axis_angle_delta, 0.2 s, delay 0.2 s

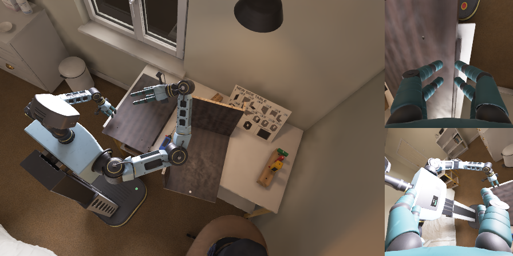R 399 -109 1432, -53 74 -41, 72 15 -68, 112, tips 18 -66 131, 19 66 131, -19 66 131, -19 -66 131. L 395 250 809, 6 -34 -94, -17 92 -34, 20, tips 18 18 132, 19 -19 131, -19 -19 131, -19 19 131. Base. Camera 5 -589 2448, 37 18 -91, 59 -80 8

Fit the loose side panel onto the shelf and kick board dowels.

right position: 3.0 6.2 -4.5; rotation: -0.93 -0.04 -0.37 47.8; thumb: 0.0 0.0 0.0; index: 0.0 0.0 0.0; middle: 0.0 0.1 0.0; ring: 0.0 0.0 0.0
left position: 0.0 0.1 0.0; gripper: 2.0; index: 0.0 0.1 0.0; middle: 0.0 0.1 0.0
base: 0.0 0.0 0.0
